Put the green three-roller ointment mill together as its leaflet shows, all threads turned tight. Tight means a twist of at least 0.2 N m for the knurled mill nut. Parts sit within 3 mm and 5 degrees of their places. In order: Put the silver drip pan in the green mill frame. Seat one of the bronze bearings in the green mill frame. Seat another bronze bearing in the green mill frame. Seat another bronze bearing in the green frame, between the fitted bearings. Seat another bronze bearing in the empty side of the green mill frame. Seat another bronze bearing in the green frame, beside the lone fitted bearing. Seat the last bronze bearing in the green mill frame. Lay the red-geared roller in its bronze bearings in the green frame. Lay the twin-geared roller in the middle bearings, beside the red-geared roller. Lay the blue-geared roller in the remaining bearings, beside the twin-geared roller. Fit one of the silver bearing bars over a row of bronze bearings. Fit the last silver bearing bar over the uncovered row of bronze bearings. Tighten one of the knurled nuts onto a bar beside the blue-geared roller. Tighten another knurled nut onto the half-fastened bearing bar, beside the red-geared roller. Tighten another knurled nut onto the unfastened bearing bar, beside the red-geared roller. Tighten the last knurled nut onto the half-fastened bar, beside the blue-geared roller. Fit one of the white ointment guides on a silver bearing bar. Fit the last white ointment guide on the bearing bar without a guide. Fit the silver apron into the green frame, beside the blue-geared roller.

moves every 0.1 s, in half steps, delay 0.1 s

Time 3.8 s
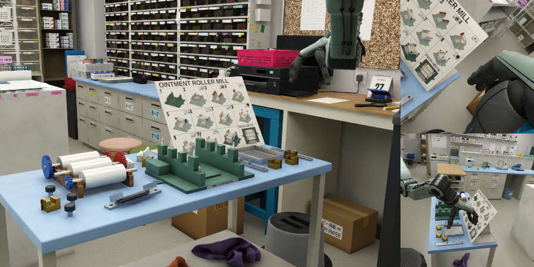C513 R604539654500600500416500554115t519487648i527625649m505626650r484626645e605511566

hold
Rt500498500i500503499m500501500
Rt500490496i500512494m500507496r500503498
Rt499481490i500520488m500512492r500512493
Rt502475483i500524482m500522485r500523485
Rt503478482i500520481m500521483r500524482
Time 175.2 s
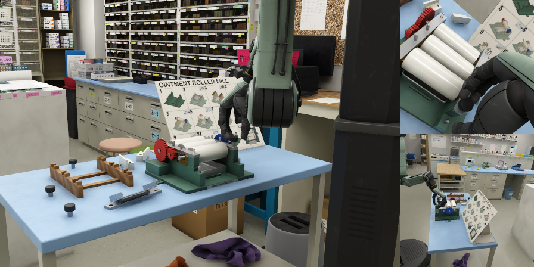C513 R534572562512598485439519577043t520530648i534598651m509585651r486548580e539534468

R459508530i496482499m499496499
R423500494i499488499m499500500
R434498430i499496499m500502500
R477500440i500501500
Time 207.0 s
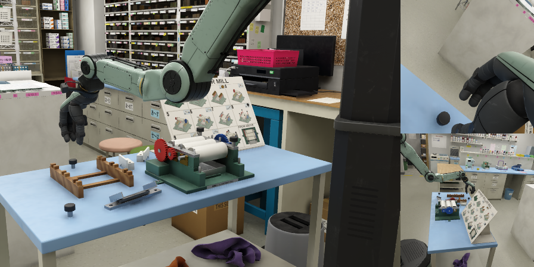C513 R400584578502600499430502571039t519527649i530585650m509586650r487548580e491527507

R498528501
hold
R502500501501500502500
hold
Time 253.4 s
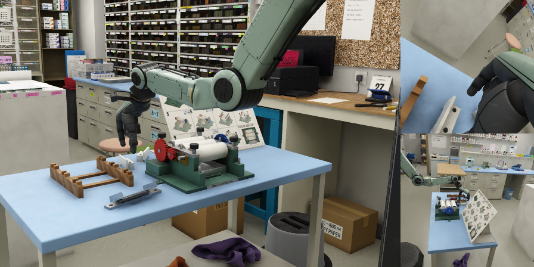C513 R443589582501600499450501587048t519510649i519602650m508553590r487548580e523531498

hold
hold
R500524500
R500546500
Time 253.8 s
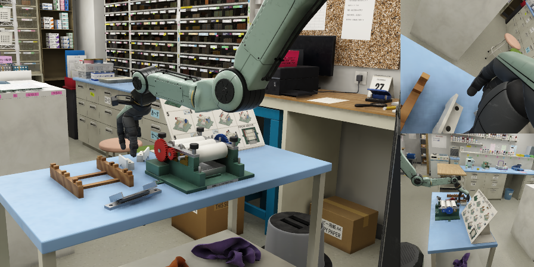C513 R443590582500600500451500587048t519510649i519602650m508553590r487548580e523531498

R498550499
R498544499502502501500
R500526500
hold
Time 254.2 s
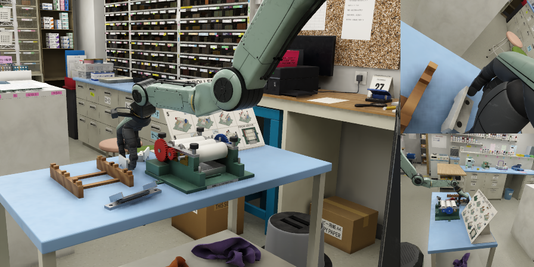C513 R443601582500600500451500587048t519510649i519602650m508553590r487548580e523531498

hold
hold
R501502498t500502500i500497500
Rt500505500i500494500
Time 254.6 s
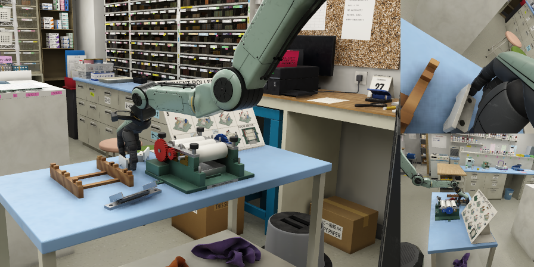C513 R443601582500600500451500587048t519510649i519602650m508553590r487548580e523531498

R500500500t500505500
Rt500505500i500495500
Rt500504500i500495500
Rt500504500i500495500
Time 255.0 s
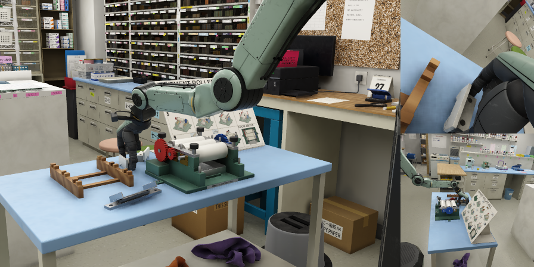C513 R443601582500600501451500587040t519515649i519596650m508553590r487548580e523531498

Rt500504500i500495500
Rt500501500i500499500
Rt501509499i501491499m500500498r500500498
Rt501519497i502481497m500499496r500500496
R500498500t502526495i503475495
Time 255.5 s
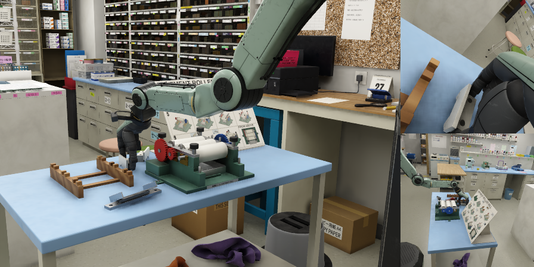C513 R443601582500600500451500587036t519518649i519593650m508553589r487548579e523531498

R500482500m500500496r500500496
R502462501t502526495i504474495m500500496r500500497
R506434500m500500496r500500497
R515414500500498500500m500500496r500500497
